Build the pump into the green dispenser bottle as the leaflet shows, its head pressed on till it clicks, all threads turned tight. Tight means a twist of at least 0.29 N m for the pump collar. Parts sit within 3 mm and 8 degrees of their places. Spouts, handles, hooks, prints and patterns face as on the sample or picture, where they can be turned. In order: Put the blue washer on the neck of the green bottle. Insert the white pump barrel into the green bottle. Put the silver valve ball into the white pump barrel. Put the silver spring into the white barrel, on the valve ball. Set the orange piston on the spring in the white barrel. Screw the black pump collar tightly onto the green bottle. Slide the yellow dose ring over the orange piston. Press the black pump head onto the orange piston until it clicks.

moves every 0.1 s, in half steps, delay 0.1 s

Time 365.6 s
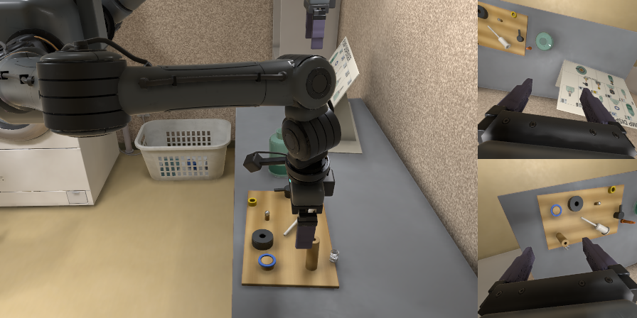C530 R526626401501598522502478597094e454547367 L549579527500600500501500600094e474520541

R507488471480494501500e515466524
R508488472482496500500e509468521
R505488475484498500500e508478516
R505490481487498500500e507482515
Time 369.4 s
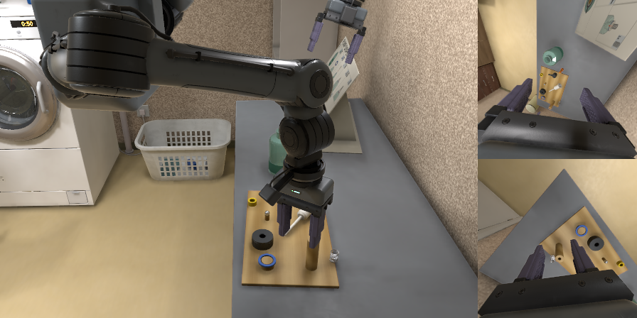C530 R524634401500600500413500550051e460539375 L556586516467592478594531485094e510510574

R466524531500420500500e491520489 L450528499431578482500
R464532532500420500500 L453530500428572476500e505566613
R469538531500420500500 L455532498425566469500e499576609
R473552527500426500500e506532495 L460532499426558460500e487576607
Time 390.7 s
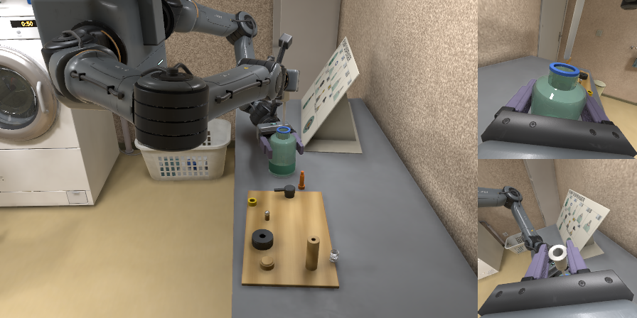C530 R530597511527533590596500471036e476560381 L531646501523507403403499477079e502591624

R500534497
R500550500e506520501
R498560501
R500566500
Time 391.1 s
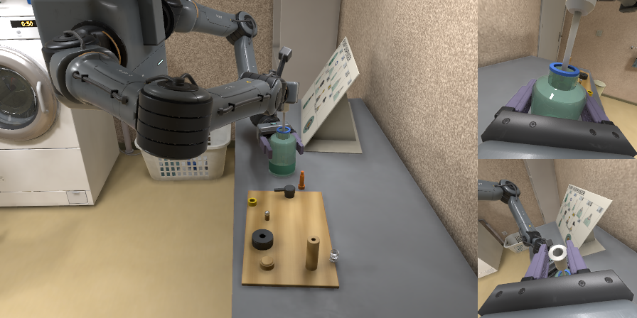C530 R529606511527533590596500471036e477563382 L531646501523507403403499477079e502591624

R502570499
R500568500
R500566500
R500554500
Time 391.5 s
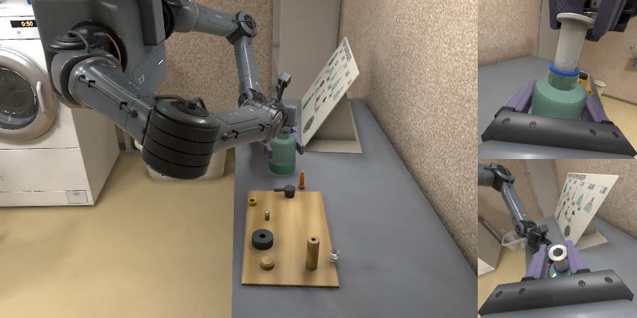C530 R530621511527533590596500471036e478572383 L531646501523507403403499477079e502591624

R500538500
R500522500e505506506
hold
hold
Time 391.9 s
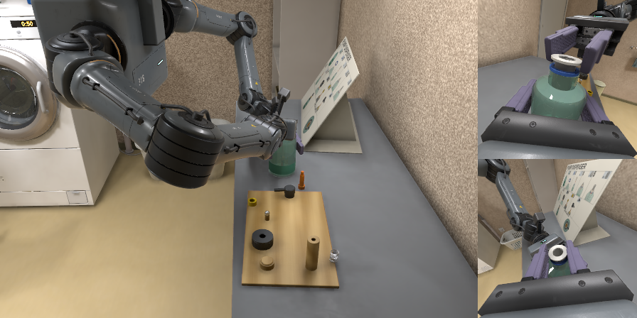C530 R530628511527533590596500471036e479577385 L531646501523507403403500477079e502591624

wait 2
R500498500500500500511
hold
R500500500
hold
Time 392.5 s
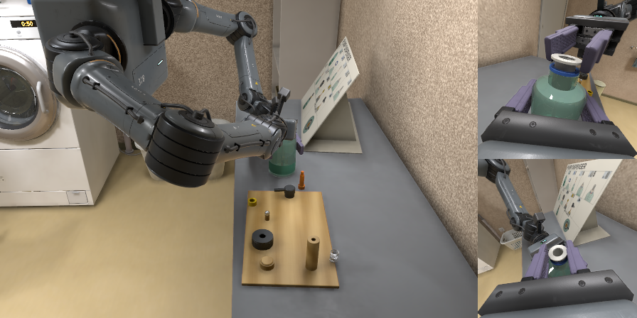C530 R530628511527533590596500471036e479576385 L531646501523507403403500477079e502591624

hold
hold
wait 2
R499484498
R498470491498500501500
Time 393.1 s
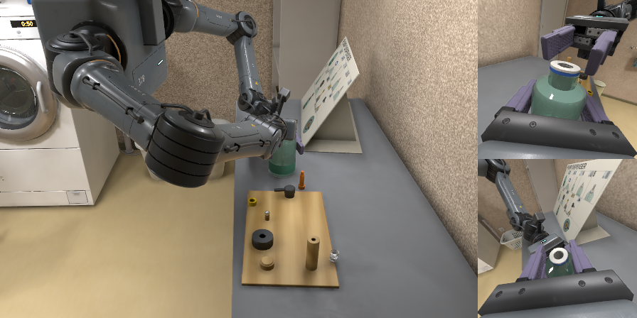C530 R530628511527533590596500471047e479576385 L531646501523507403403500477079e502591624

R492482465488500505500
R485506437475500508500
R478530414453500513500
R473548401434498521500e496410498
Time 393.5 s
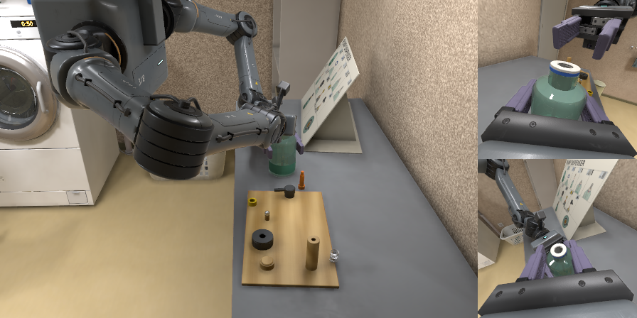C530 R528625503526542587596500471047e475569380 L531646501523507403403500477079e502591624

R472554394422500525500e519398523
R474554389417500525500e539406548
R472556388417500525500e553418568
R472556388421500524500e559434581
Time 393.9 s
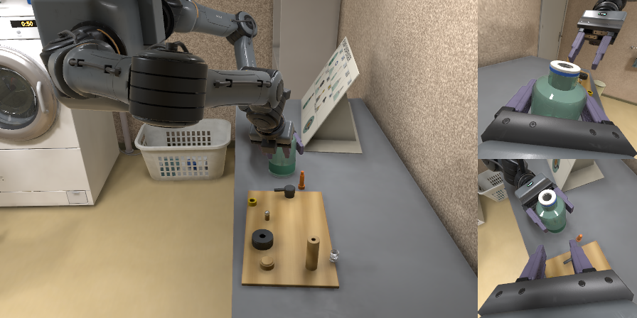C530 R521636480515585551596500471047e477550384 L531646501523507403403500477079e502591624

R475554391433500519500
R477554403449500514500
R482548432471500509500
R490538459
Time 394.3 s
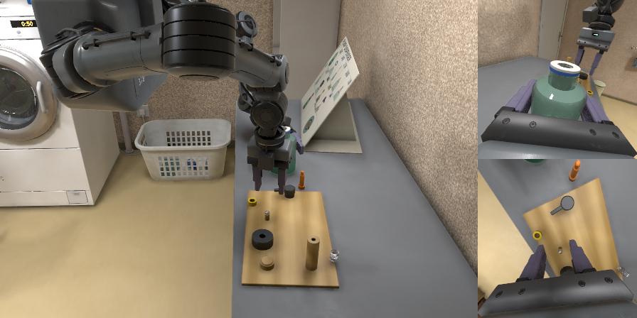C530 R516648457502600504596500471047e487541396 L531646501523507403403500477079e502591624

R495522481
hold
hold
hold
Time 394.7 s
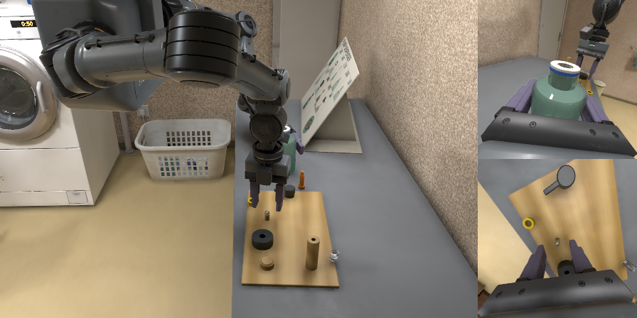C530 R514653451500600500596500471047e487544396 L530646501523507403403499477079e502591624

R500514500500500500479
R500526500
R498528501
R501522502
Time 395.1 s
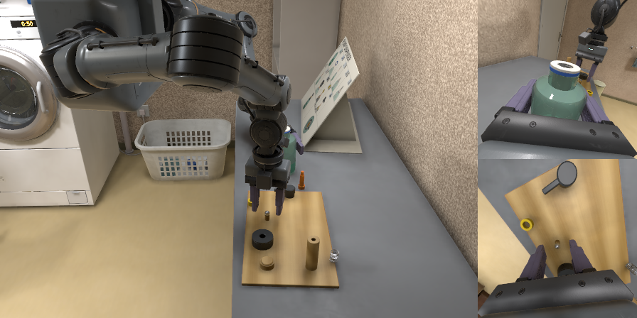C530 R514657451500600500596500471047e488546396 L531646501523507403403500477079e502591624

R503512500e502516496
R500504500
hold
hold
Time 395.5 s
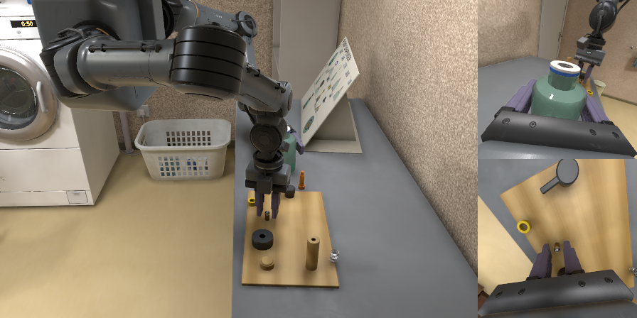C530 R514659451500600500596500471026e488549396 L531646501523507403403500477079e502591624

hold
hold
R500500500500498500484
hold
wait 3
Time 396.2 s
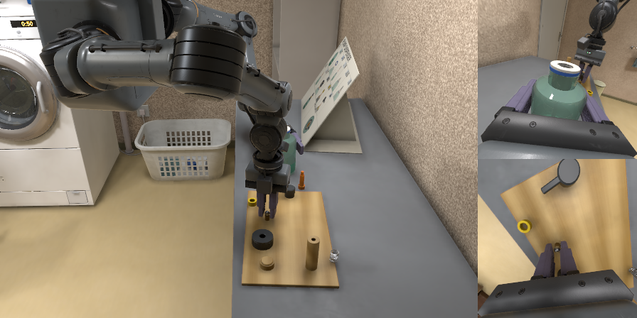C530 R514659451500600500596500472016e488549396 L531646501523507403403500477079e502591624

R500500500500500500497
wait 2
R500490503
R501476507
R506460523
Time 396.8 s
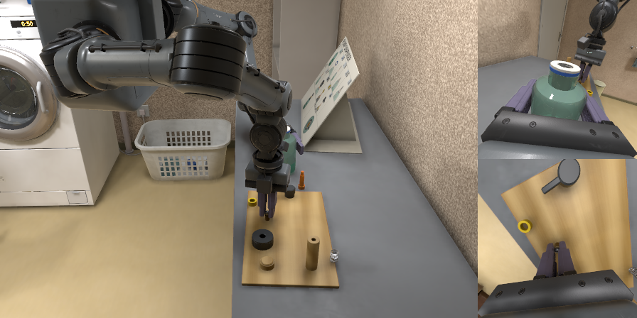C530 R514659452500600500596500472011e488548396 L531646501523507403403500477079e502591624

R514446545
R517442564
R520444574
R519446580e525466565
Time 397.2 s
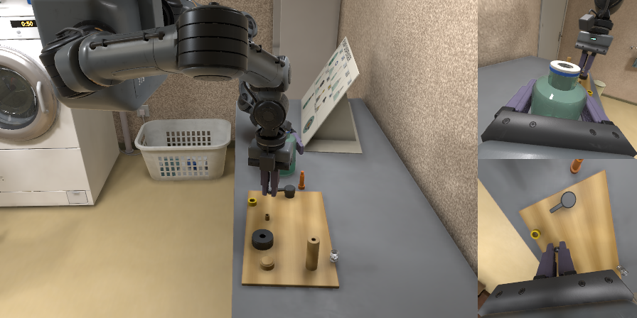C530 R516649459500600500596500472011e491542402 L530646501523507403403499477079e502591624

R521448582
R521450582
R520452584
R522456586
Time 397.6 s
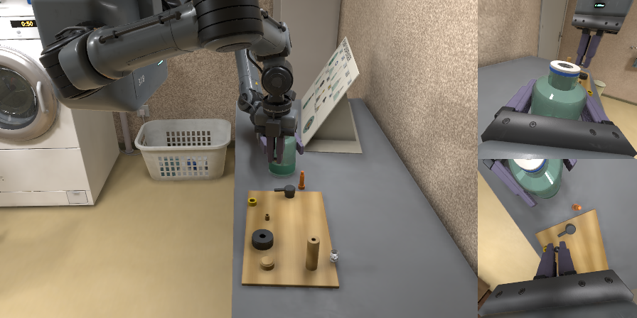C530 R521636479500600500596500472011e496536417 L531646501523507403403499477079e502591624

R523460587
R522468586
R520476584
R518492568
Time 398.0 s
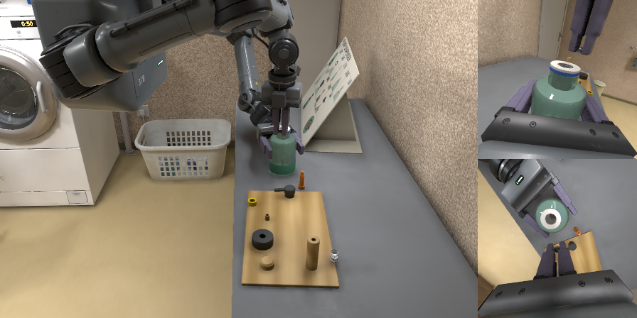C530 R526628496500600500596500472011e500533434 L531646501523507403403500477079e502591624

R512510542
R505516519
R502508506
hold
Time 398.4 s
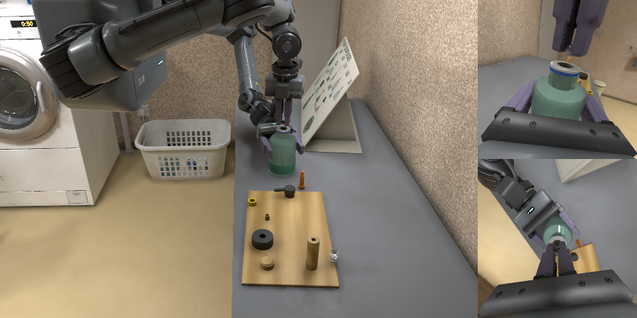C530 R529628509500600500596500472011e501534445 L531646501523507403403500477079e502591624

R500500500
hold
R500504500
R500508500
R500512500
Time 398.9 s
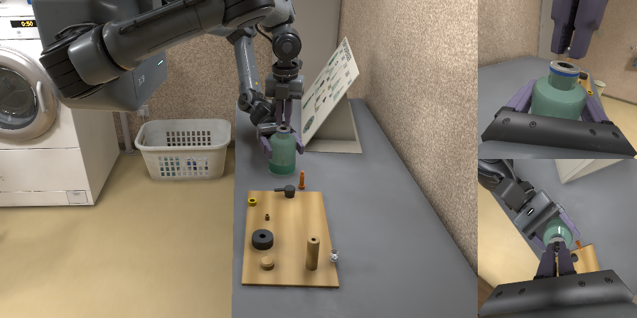C530 R529628509500600500596500472011e502534445 L531646501523507403403500477079e502591624

R500512500
R500510500
hold
hold
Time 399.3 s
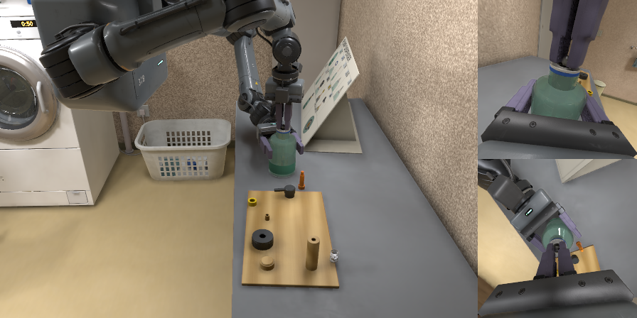C530 R529631509500600500596500472011e502536445 L531646501523507403403500477079e502591624

hold
R500500500500500500521
hold
hold
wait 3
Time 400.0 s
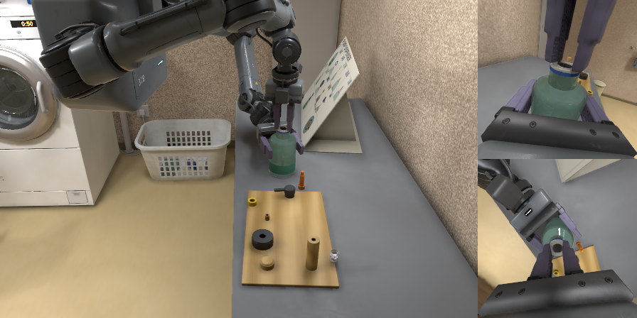C530 R529631509500600500596500472030e502536445 L531646501523507403403500477079e502591624

hold
hold
hold
hold
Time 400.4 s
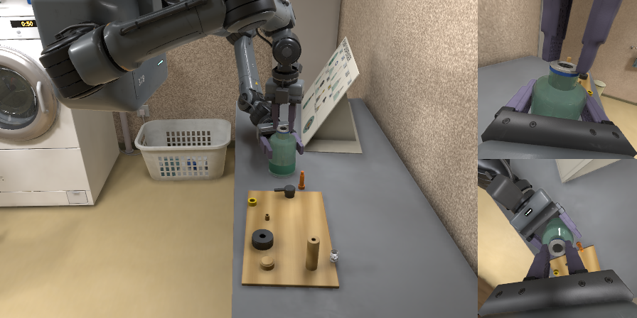C530 R529631509500600500596500472032e502536445 L531646501523507403403500477079e502591624

R502484496
R503472487
R507482458500502500500e491480464
R514498429
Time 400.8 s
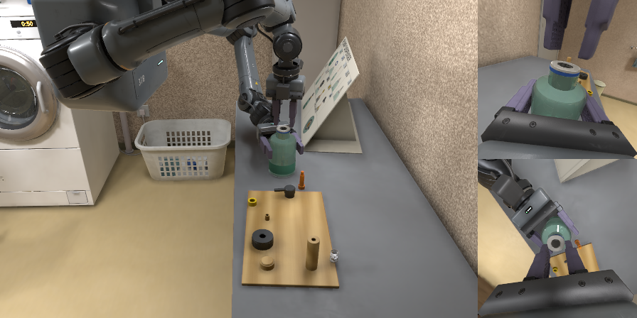C530 R530627507500600500596500472032e501534444 L531646501523507403403500477079e502591624

R519508409500504500500
R518516399500508500500
R520522395500510500500
R520526395500510500500
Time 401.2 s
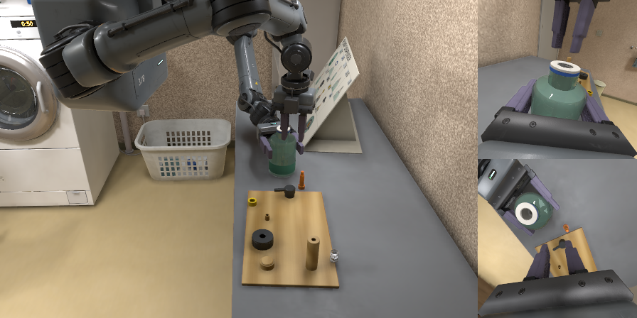C530 R534629486500600500594500467032e499533428 L531646501523507403403500477079e502591624

R518526397500512500500
R521526397500512500500
R521528397500512500500
R520530398499512498500e477514447
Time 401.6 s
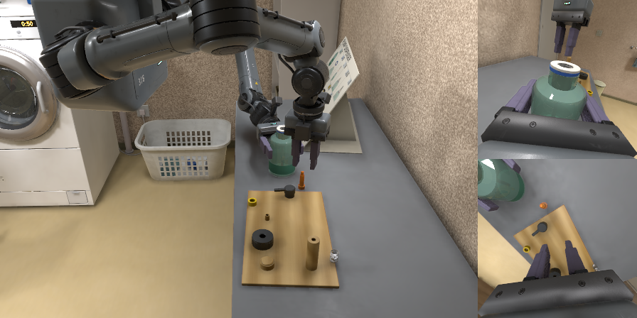C530 R538635463500600500591500459032e495537412 L531646501523507403403500477079e502591624

R520530398499512498500e477512454
R520532398500510500500e478514458
R521534400500510500500
R519534401500510500500
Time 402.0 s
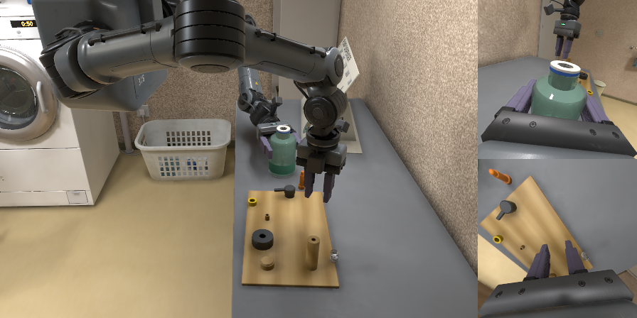C530 R542642443500600500588500452032e489540401 L531646501523507403403500477079e502591624

R519536404e484542462
R517538408500502500500
R512536430499502498500
R508528457e497524490
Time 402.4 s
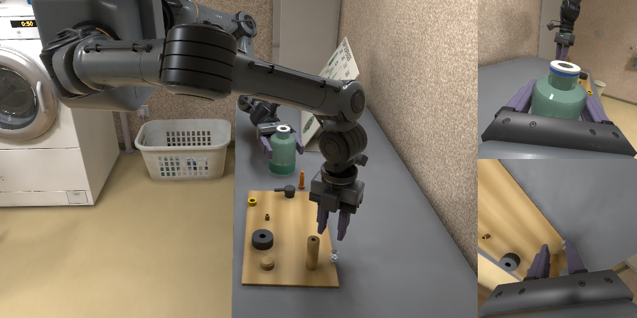C530 R546651419500600501585500448032e486547393 L531646501523507403403500477079e502591624

R503516482e496516493
R502504496e502510499
Re500500500
R500500500500500500500
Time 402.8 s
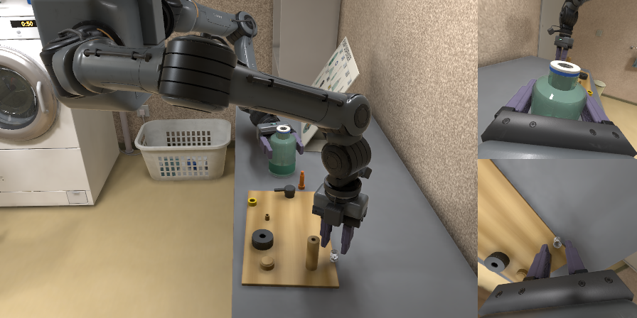C530 R547654415500600500585500448032e485551391 L531646501523507403403499477079e502591624

hold
hold
R501510502
R501522502
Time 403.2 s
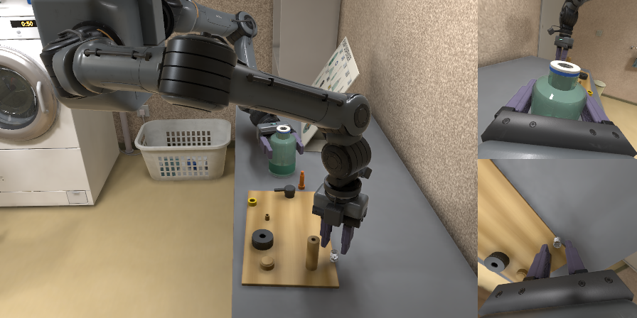C530 R547654415500600500585500448032e485551391 L531646501523507403403500477079e502591624

R500524500
R500520500
R500512500
hold
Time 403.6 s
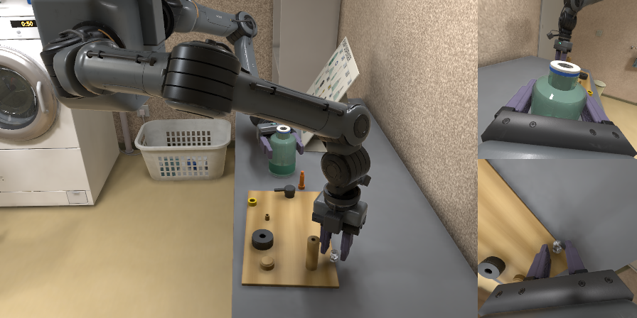C530 R547659415500600500585500448032e486554392 L531646501523507403403500477079e502591624

hold
R500500500500500500483
hold
hold
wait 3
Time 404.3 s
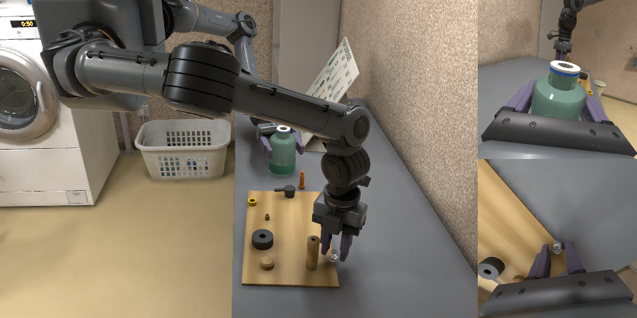C530 R547659415500600500585500448022e486554392 L531646501523507403403500477079e502591624

R498496501
R499482508
R498468520
R491456546
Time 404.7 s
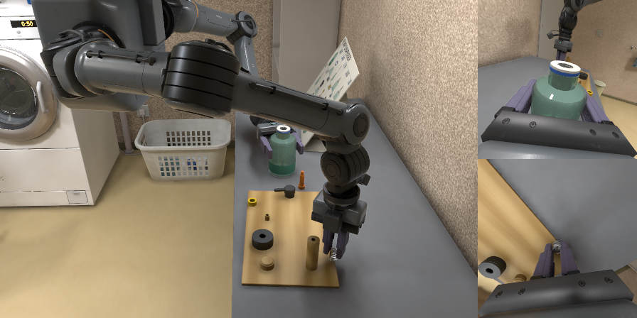C530 R547658416500600500585500448017e486553392 L531646501523507403403500477079e502591624

R486450574
R483450589
R480452595
R481454596
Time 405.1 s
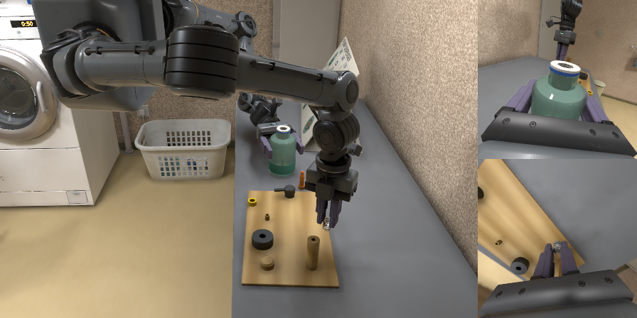C530 R544647431501600500585499448017e487547395 L531646501523507403403499477079e502591624

R482458598
R481460599
R481460599e523470553
R481460599e522456565
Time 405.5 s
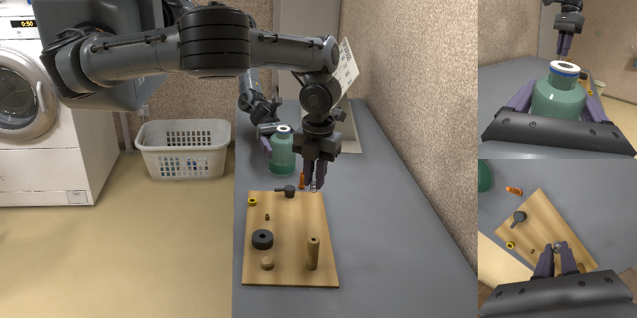C530 R540637453501600500585499448017e492543403 L531646501523507403403500477079e502591624

R479462600e519460567
R479466600501500502500e519474567
R480468602e519480570
R482468603e512468578
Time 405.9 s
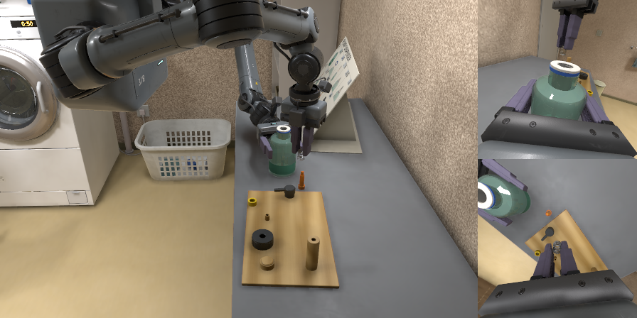C530 R535629475500600500585500447017e496535417 L531646501523507403403500477079e502591624

R480472602e508468582
R479480600
R481488596
R486502571
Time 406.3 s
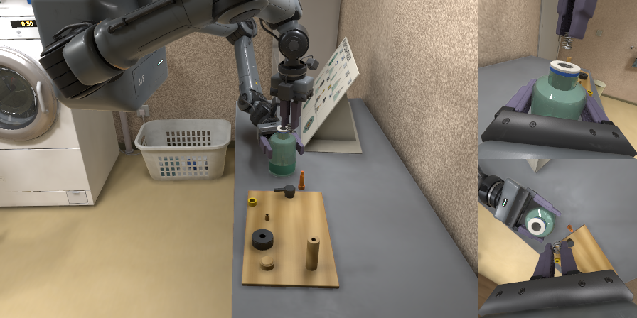C530 R531622498500600500585500448017e499529435 L531646501523507403403500477079e502591624

R493514542
R497512518
hold
hold
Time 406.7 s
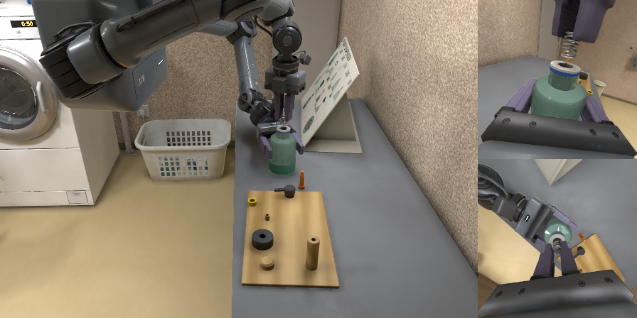C530 R529624509500600500585500448017e500531445 L531646501523507403403500477079e502591624

hold
R500516500
R500530500
R500532500
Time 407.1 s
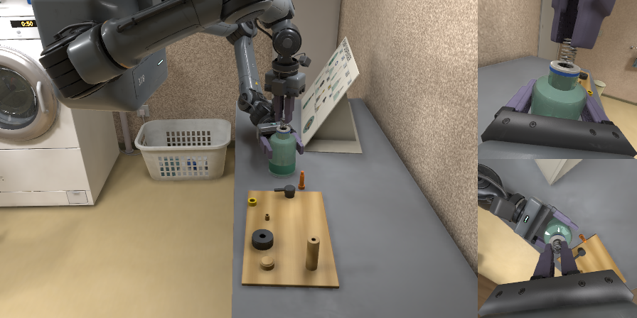C530 R529625509500600500585500448017e501532444 L531646501523507403403500477079e502591624

R502524499
R500512500
R500504500
hold
